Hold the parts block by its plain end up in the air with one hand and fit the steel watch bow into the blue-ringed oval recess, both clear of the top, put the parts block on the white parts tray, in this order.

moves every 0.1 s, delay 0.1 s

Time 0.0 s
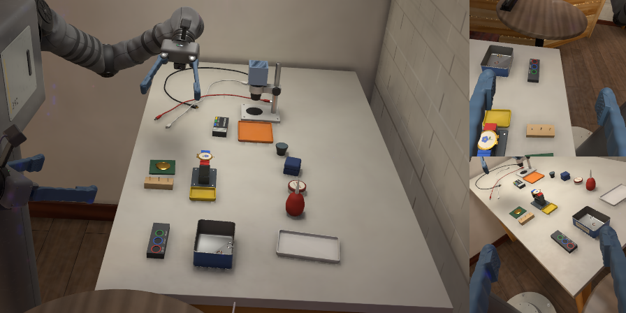C531 R433660483548541577583507444124e357703442 L466671601492540409400499508124e407690689

hold
R506503504499499500500
R515507511497497499500
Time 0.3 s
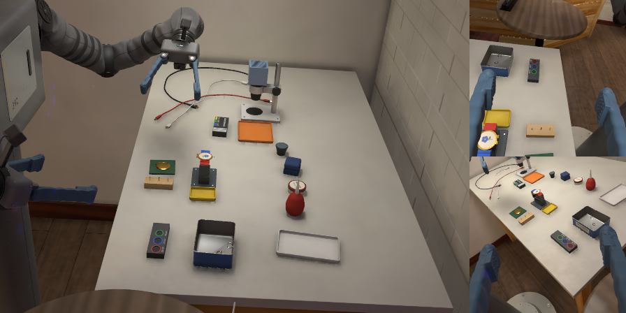C531 R433660483548541577583507445124e357703442 L466671601492540409400499508124e407690689

R529513519494494498500
R540519527491491497500
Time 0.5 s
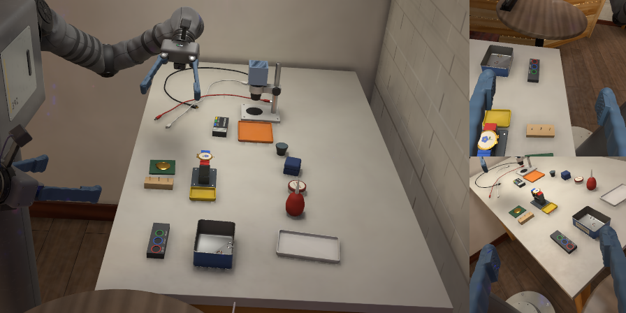C531 R436662486546543577585505447124e359702440 L466671601492540409400499508124e407690689

R547523531489490496500
R550524534489490496500e540485484
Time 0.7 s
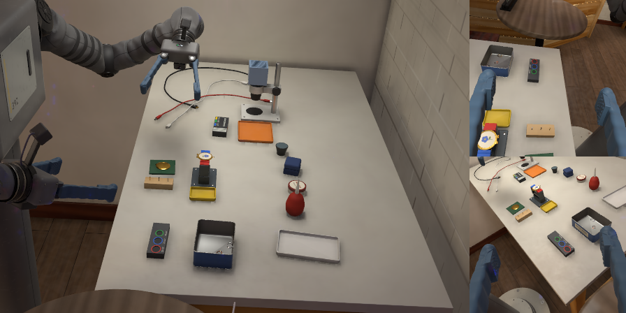C531 R444665491542547578588500452124e364700437 L466671601492540409400499508124e407690690

R551525535489490496500e545485486
R552525535489490496500e549484488
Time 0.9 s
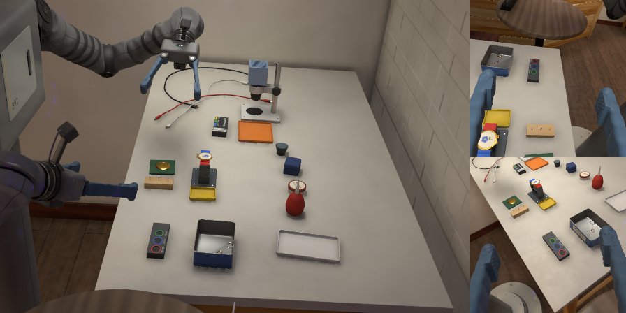C531 R454670498538552577591495459124e371698435 L466671601492540409400499508124e407690689

R552526534489490496500e551483491
R551527534489490495500e552485496
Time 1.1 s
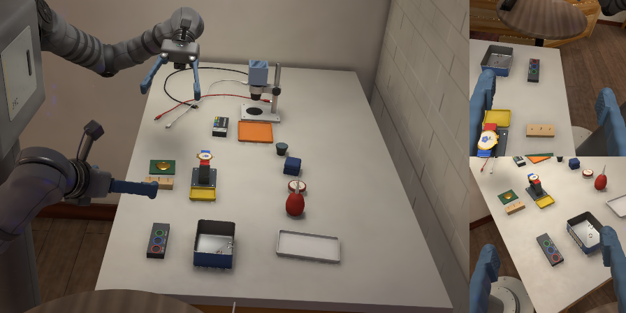C531 R462674504534556576593491465124e379695433 L466671601492541409400499508124e407690690

R551530533489491496500e552489503
R550532533489491496500e552493509
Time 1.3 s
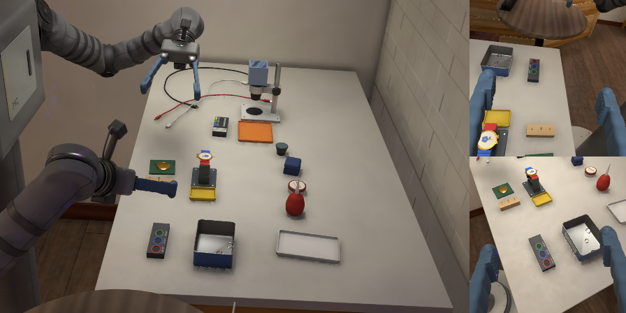C531 R468678508532558575595487470124e388692433 L466671601492541409400499508124e407690690

R549534532490492496500e550496515
R548536532490491496460e547499519
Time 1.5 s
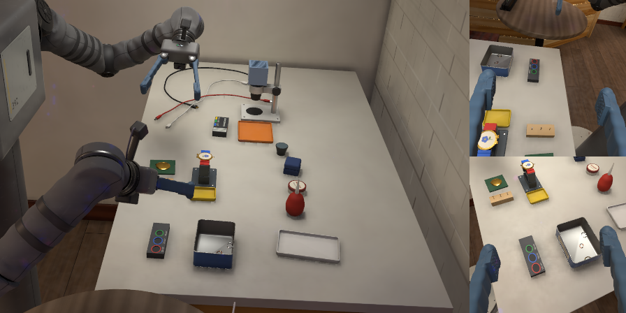C531 R476683513529562573596484476124e397691435 L466671601492541409400499508124e407690690

R547539531491492496460e544501523
R546541530491492496460e541503525
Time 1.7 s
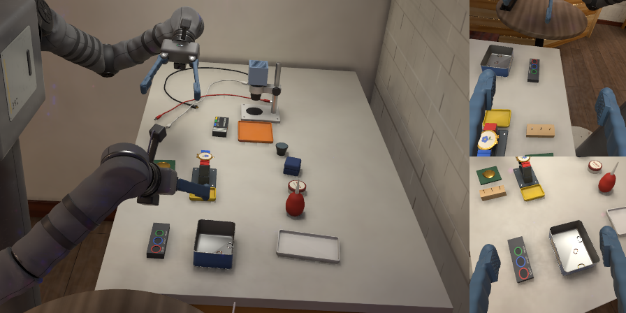C531 R485691520526566570597481483111e404691439 L466671601492541409400499508124e407690690

R544543529492493496460e538504527
R542544528492493497472e535505529
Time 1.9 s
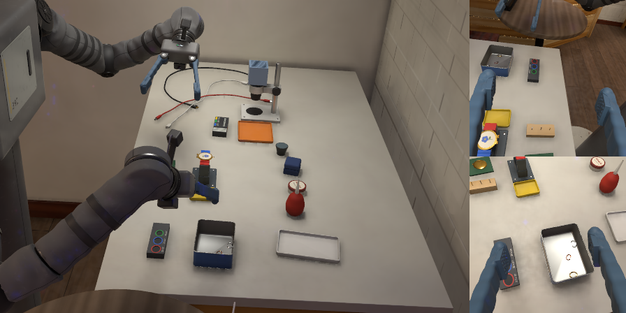C531 R492698524524569569597478488075e410692443 L466671601492540409400499508124e407690690

R540544527493494497500
R537543525493494497500
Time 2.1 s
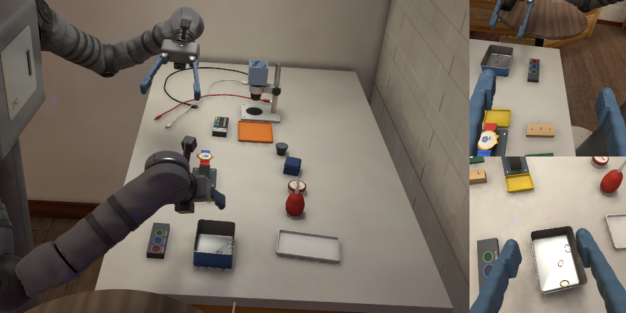C531 R499705529522571567597477493070e416692448 L466671601492540409400499508124e407690690

R531537521494495498500
R525529516495497498500
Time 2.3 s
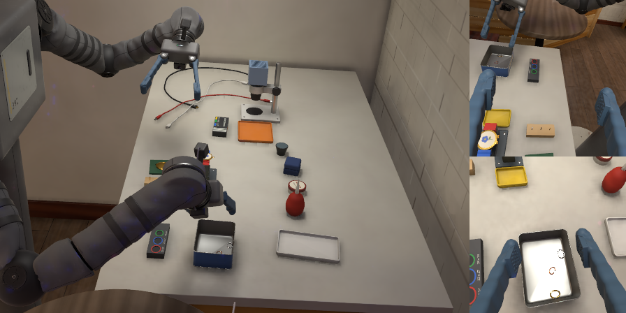C531 R504711532521573565597475497070e420693452 L466671601492540409400499508124e407690690

R516518511
hold
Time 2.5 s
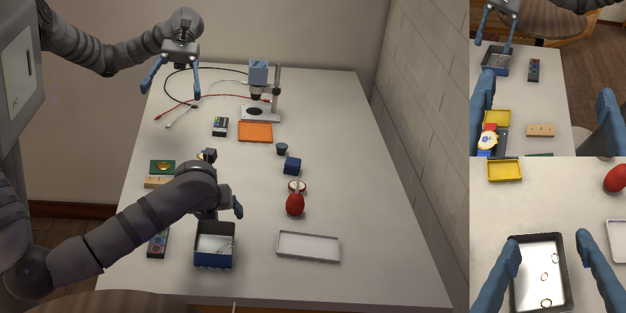C531 R506714534521574564597475498070e423693455 L466671601492540409400499508124e407690690

R503504502499500499500
hold
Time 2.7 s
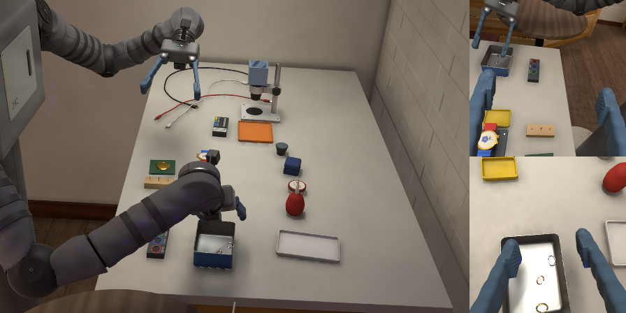C531 R507715534521574564597474498070e423693455 L466671601492540409400499508124e407690690

hold
hold
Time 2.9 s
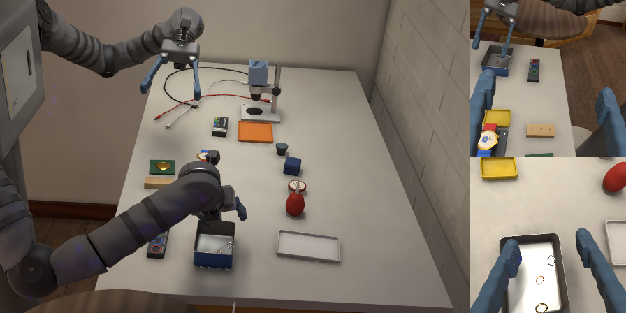C531 R507715534521574564597474498070e423693455 L466671601492540409400499508124e407690690

R510502500500500500476
R521506499
R530511499
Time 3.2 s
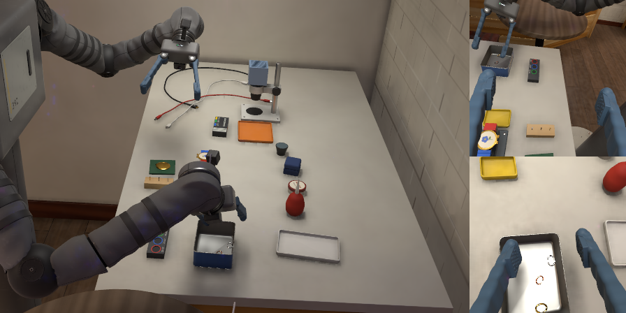C531 R508715534521574564597474498069e424692456 L466671601492540409400499508124e407690689

R531516499
R523524499e508505516
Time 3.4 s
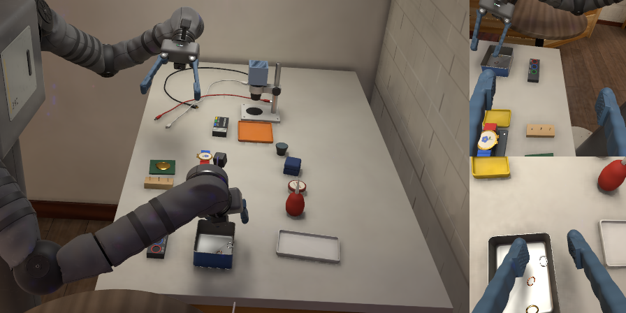C531 R513717534521574564597474498046e427691459 L466671601492540409400499508124e407690689

R514530500500501499500
R505531500
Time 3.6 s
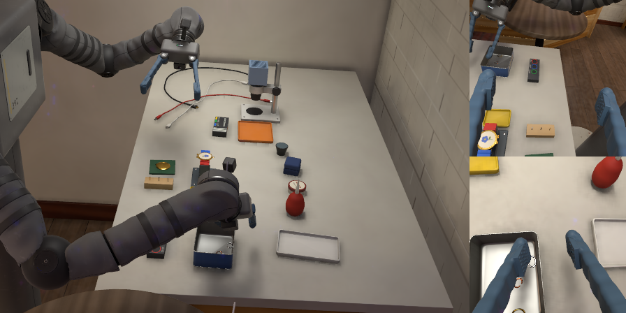C531 R517722534521574564597474498046e428692462 L466671601492540409400499508124e407690690

R501527500
R500517500
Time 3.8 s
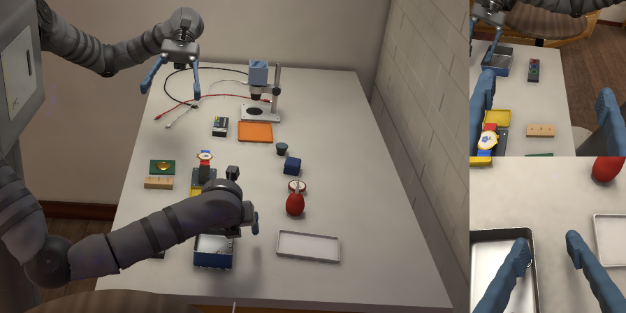C531 R518727534521574564597474498046e427694463 L466671601492540409400499508124e407690689

R500510499
hold
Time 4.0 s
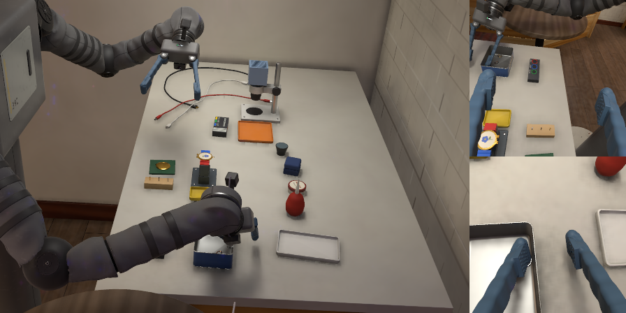C531 R518729534522574564596474498046e427695463 L466671601492540409400499508124e407690690

R500501500
hold
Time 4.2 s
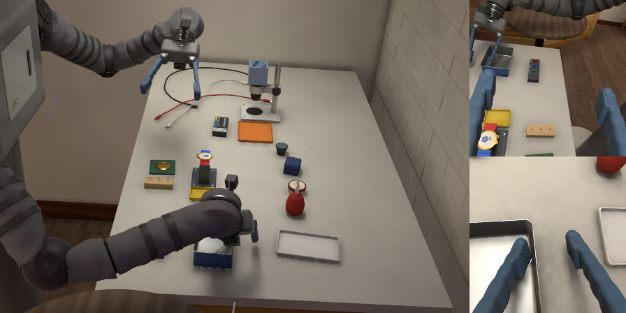C531 R518729534522574564596474497046e427695463 L466671601492540409400499508124e407690690

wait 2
R500502500
R500503500
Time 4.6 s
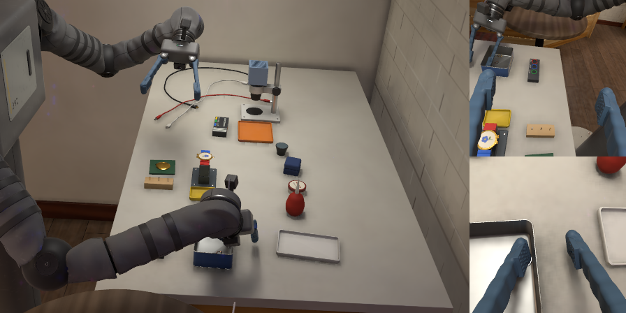C531 R518729534522574564596474497046e427695463 L466671601492540409400499508124e407690690

R500504500
R500504500
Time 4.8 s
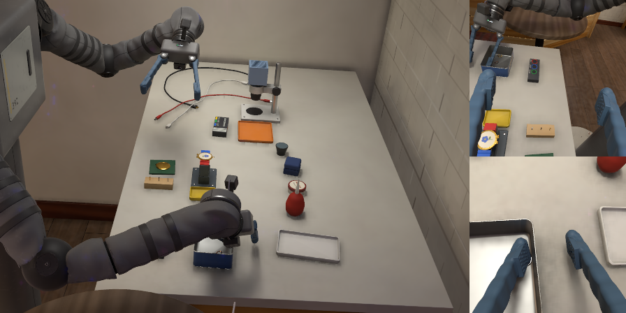C531 R518730534522574564596474497046e427695463 L466671601492540409400499508124e407690689

R500504500
R500500500
hold
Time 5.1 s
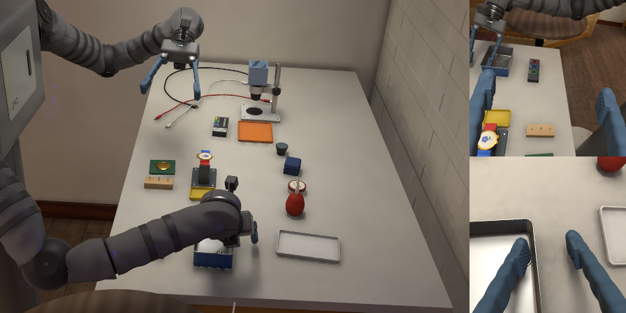C531 R518730534522574564596474497046e427695463 L466671601492540409400499508124e407690689

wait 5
R499500500
R494500499
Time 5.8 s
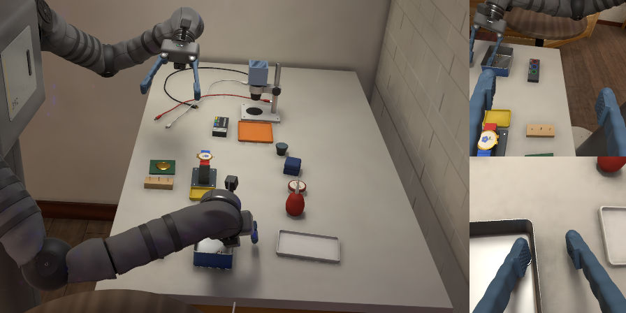C531 R518730534522574564596474497046e426695463 L466671601492540409400499508124e407690690

R488500498
R484500497
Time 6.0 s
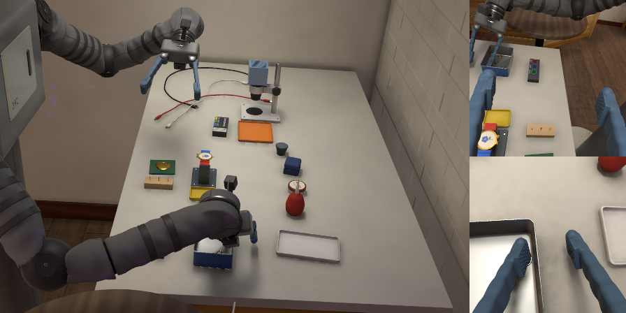C531 R516730534522574564596474497046e425696462 L466671601492540409400499508124e407690690

R483498498
R488486499
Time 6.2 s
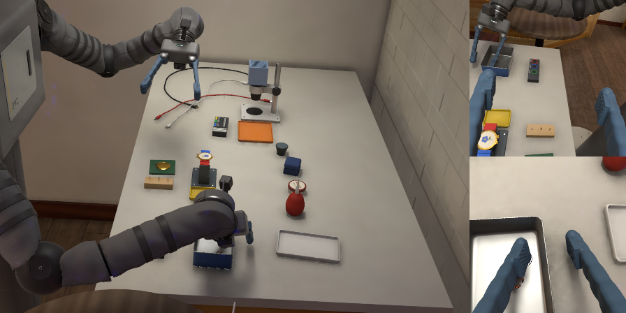C531 R513730533522574564596474497046e423696460 L466671601492540409400499508124e407690689

R493473499500501501500
R496465499498510505500
